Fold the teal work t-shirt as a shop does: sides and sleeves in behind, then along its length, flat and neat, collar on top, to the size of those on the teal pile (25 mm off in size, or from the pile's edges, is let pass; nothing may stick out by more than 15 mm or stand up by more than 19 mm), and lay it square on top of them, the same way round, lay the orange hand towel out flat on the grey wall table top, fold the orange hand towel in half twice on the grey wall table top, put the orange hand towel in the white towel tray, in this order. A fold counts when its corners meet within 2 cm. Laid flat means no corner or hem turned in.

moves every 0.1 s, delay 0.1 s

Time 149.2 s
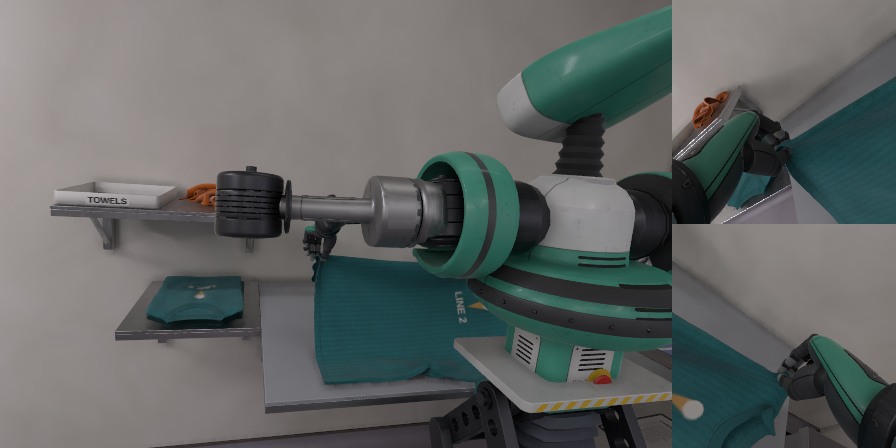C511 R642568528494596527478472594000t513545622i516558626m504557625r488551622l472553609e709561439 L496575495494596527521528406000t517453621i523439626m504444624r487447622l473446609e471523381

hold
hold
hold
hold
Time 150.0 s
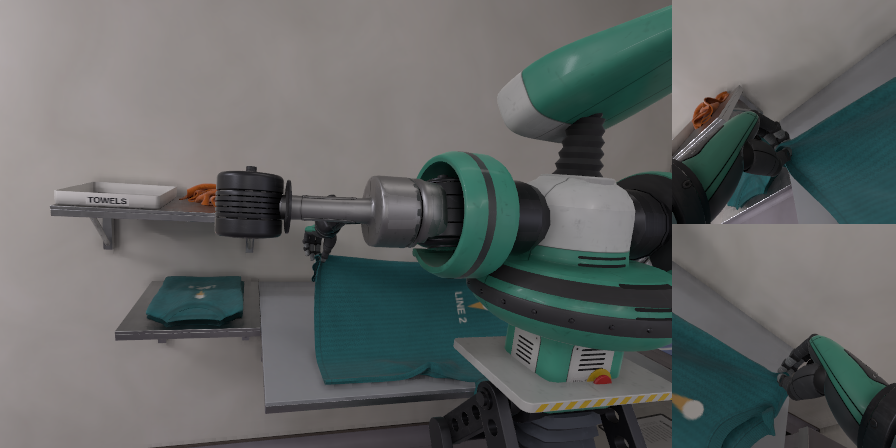C511 R642568528494596527478472594000t513545622i516558626m504557625r488551622l472553609e709561439 L496575495494596527521528406000t517453621i523439626m504444624r487447622l473446609e471523381

hold
hold
hold
R500500502 L499500502
R499502504 L499501504
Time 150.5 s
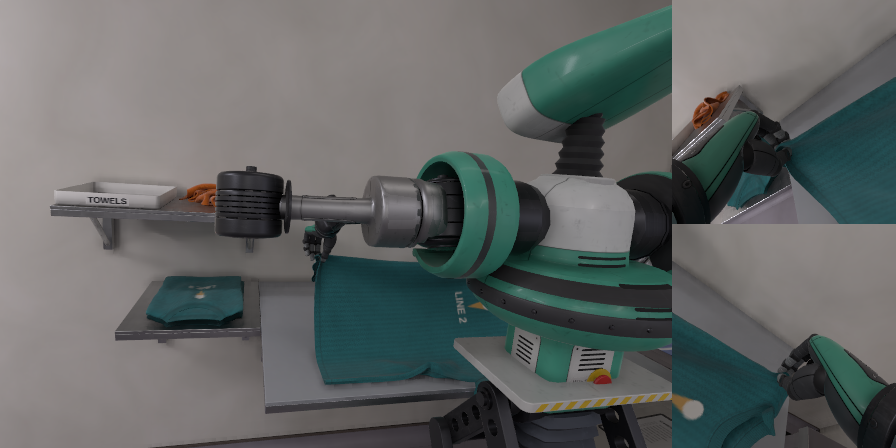C511 R642568528494596527478472594000t513545622i516558626m504557625r488551622l472553609e709561439 L496575495494596527521528406000t517453621i523439626m504444624r487447622l473446609e471523381

R498504508501500500500 L498504508
R498507512 L498507511
R497510516 L497510515
R496512519 L496512518
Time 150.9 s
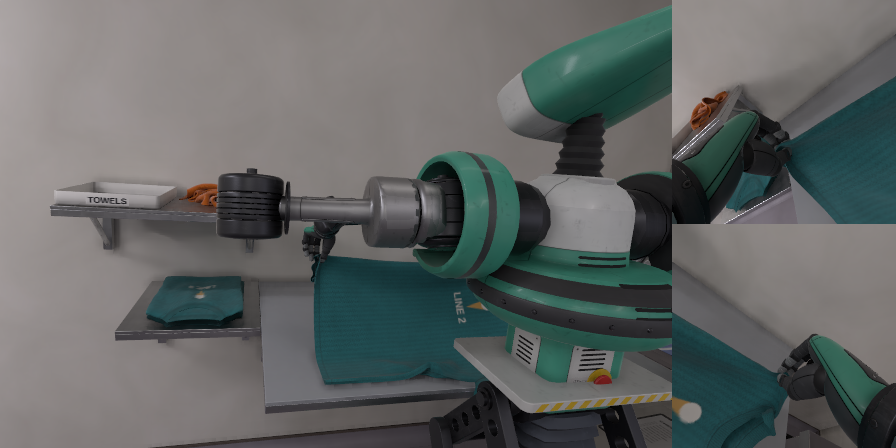C511 R641570531494596527478472594000t513545622i516558626m504557625r488551622l472553609e708562440 L495576498494596527521528406000t517453621i523439626m504444624r487447622l473446609e471525384

R495514520 L496514519
R495515520 L497515519
R496516520 L497516518
R497517519 L497517517499500500500
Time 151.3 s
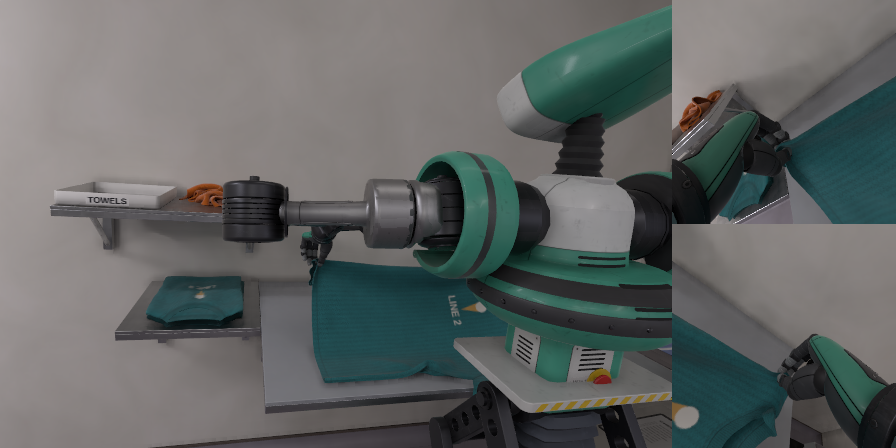C511 R639575539494596527478472594000t513545622i516558626m504557625r488551622l472553609e703565444 L494582505494596527521527406000t517453621i523439626m504444624r487447622l473446609e471528391

R497518518 L496517516
R496518517 L496517516499500500500
R496519517 L496518516499499500500e503505517
R496519517 L497519516499500500500
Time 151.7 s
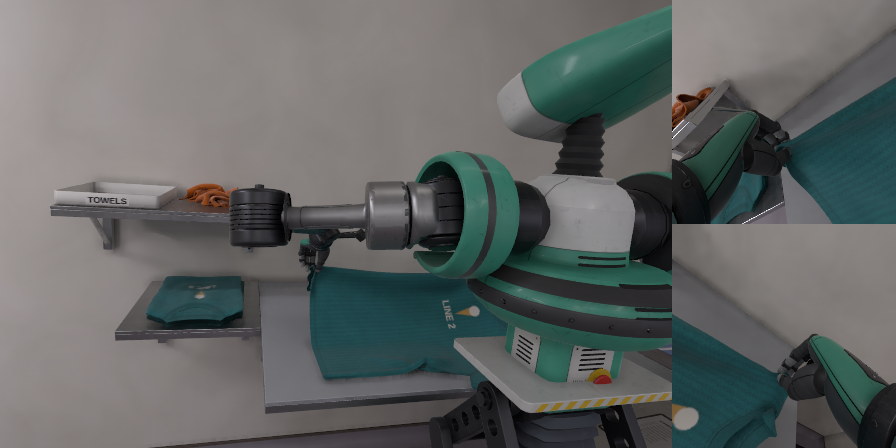C511 R638583547494596527479472594000t513545622i516558626m504557625r488551622l472553609e698568447 L492589512494597525521526406000t517453621i523439626m504444624r487447622l473446609e471532398

R496520517 L497518517499500500500
R497519517 L497519516498500500500
R497520517 L498518516498500499500
R497520517 L497519515498500499500
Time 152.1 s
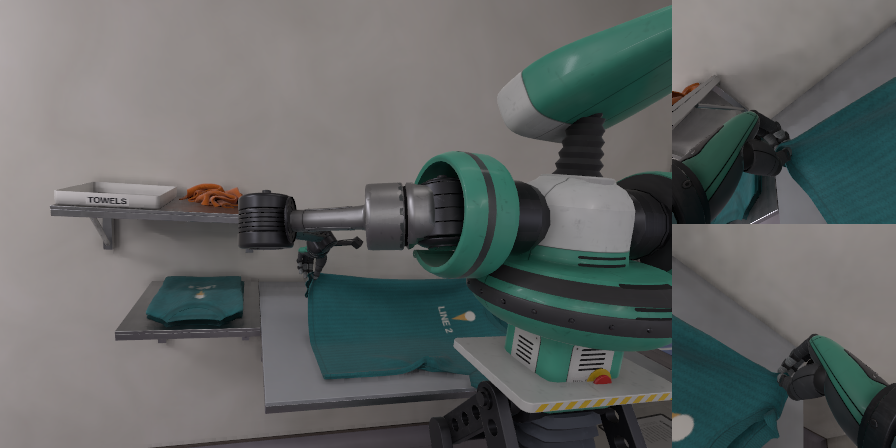C511 R636591554493596527479472594000t513545622i516558626m504557625r488551622l472553609e693571450 L491597518495597523521524405000t517453621i523439626m504444624r487447622l473446609e473535406

R496520517 L497519515498500500500
R496519517 L497518516498500500500
R496519518 L497517517
R496519518 L496517517499500500500i497521492
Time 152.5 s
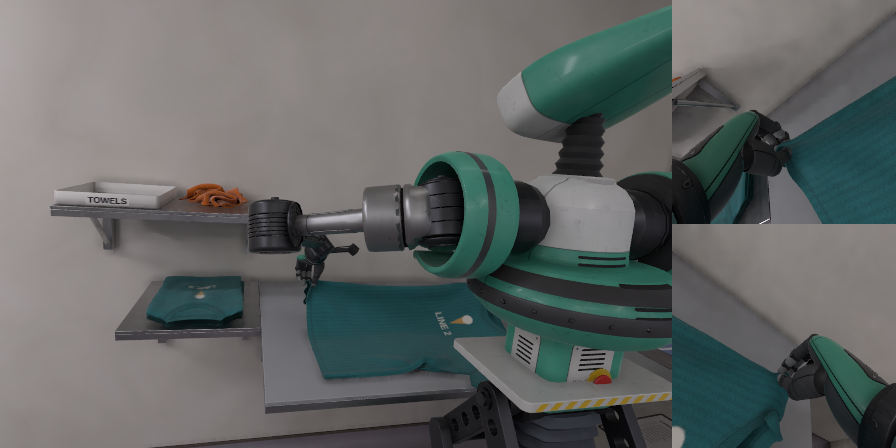C511 R635599561493596527479472594000t513545622i516558626m504557625r488551622l472553609e688573453 L489605525496598520521520404000t517453621i523439626m504444624r487447622l473446609e476538413

R497519518 L497518516498500500500
R497520517 L497517516497499500500m500507497
R497520518 L497517516497499499500t502478488r500501500
R496521518 L497517516497500499500
